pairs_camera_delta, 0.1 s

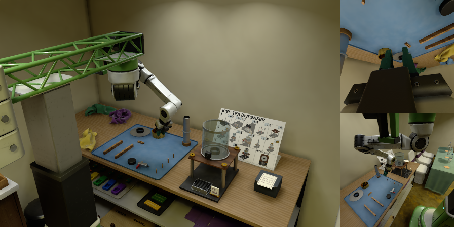R -61 122 1845, -21 61 76, -89 20 -41, 24. Base. Camera 1073, -2 -91 -42

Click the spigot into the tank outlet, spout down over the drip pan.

position x=-39 y=+21 z=+32 rotation rx=+4.1 ry=+12.2 rz=+6.8
